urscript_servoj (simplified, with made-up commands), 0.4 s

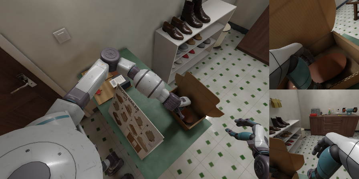R joints 73 59 -35 110 66 -57 55, 778 -251 1029, 12 56 -82, 99 -9 8, 50, tips 21 23 153, 30 93 154, 6 93 154. L joints 113 34 -104 108 41 -66 84, 739 15 830, 0 -1 -100, -100 9 0, 74, tips 21 -11 153, 30 -107 155, 6 -105 155. Torso joints 421. Base. Camera 306 -97 1735, 26 44 -86, 79 -61 -7
right: servoj([1.2726, 1.0290, -0.6159, 1.9238, 1.1438, -0.9939, 0.9521])
right: rq_move(149)
right: set_thumb([0.021, 0.023, 0.153])
right: set_index([0.030, 0.093, 0.154])
right: set_middle([0.006, 0.093, 0.154])
left: servoj([1.9697, 0.5994, -1.8177, 1.8901, 0.7236, -1.1520, 1.4649])
left: rq_move(96)
left: set_thumb([0.021, -0.011, 0.153])
left: set_index([0.030, -0.107, 0.155])
left: set_middle([0.006, -0.105, 0.155])
set_torso([0.421])
set_base([0.000, 0.000, 0.0000])

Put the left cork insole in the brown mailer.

left: rq_move(83)
left: set_thumb([0.021, -0.008, 0.153])
left: set_index([0.030, -0.110, 0.155])
left: set_middle([0.006, -0.110, 0.155])
set_base([0.000, 0.000, -0.0001])
